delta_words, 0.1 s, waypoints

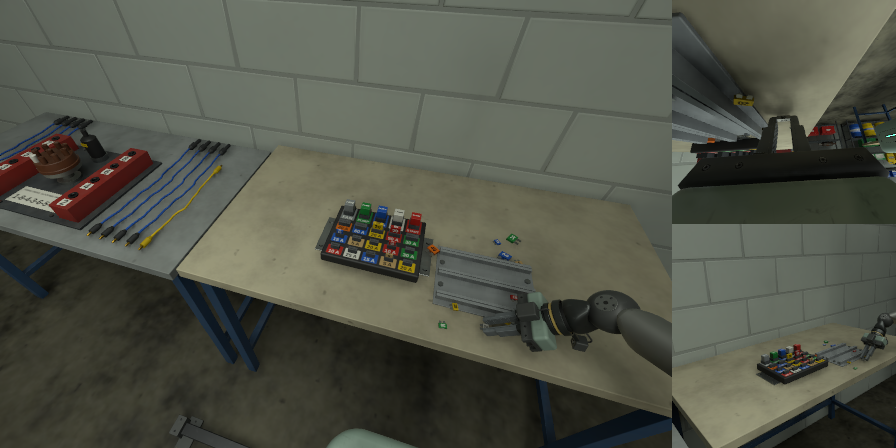R 355 669 326, -67 71 22, -31 0 -95, 18. Base. Camera 688, 0 71 70, 100 0 0

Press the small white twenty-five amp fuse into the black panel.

R left 5 up 16 away 3 tipaway 0 close 18 B500500500
